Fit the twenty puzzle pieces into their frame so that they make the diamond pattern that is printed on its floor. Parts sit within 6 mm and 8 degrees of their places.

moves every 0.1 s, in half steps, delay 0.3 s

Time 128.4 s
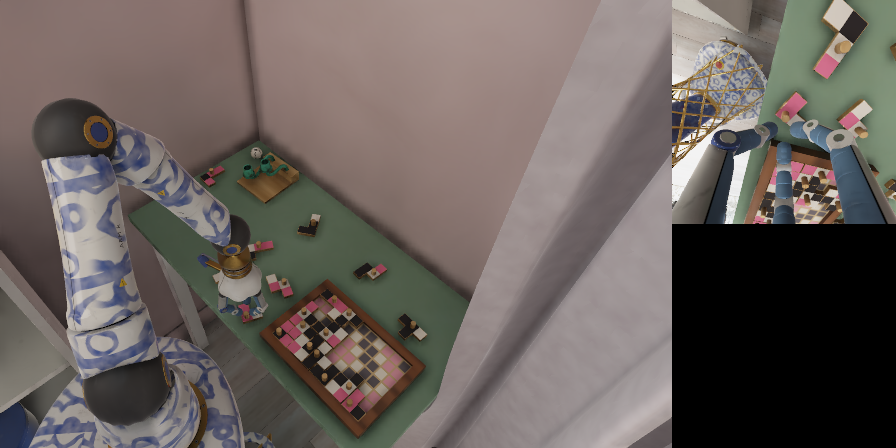C550 R460739395500600499586500551018t500483647i515508646m485509647e423606379

R500506500500500500500
hold
hold
hold
hold
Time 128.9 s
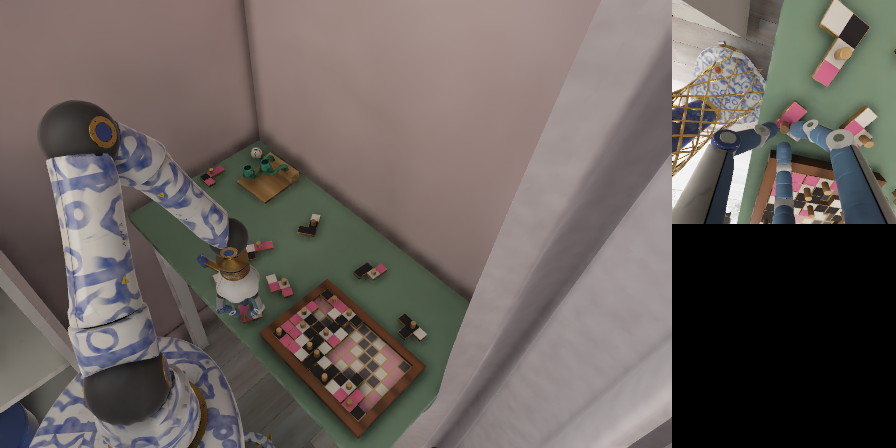C550 R459743396500600500587500550018t500483647i515508646m485509647e422609382

hold
R504506499
R504514497
R502520498
R500520500
R500516500
R502510500t500504500i498499501m503498500
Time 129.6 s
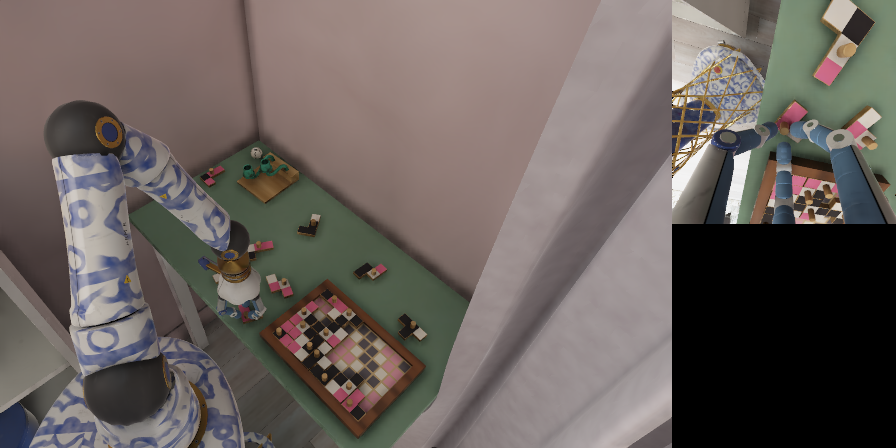C550 R460745395500600500587500550018t500483647i515508646m485509647e423610383

Rt500506500i496498501m505497500
Ri496498500
Rt500506500i495497500m505497500
Ri497498499m505497499
Rt500504498i495497497m505497497
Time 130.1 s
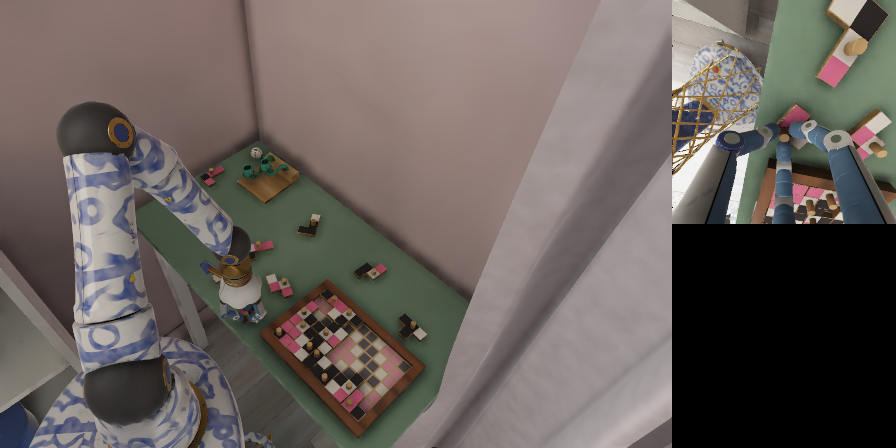C550 R460748395500600500587500550014t500486647i514508647m487508647e425613385

Rt500506495i491495494m509495494
Rt500509495i488494493m511494493
hold
R500494500t500508496
R500486500
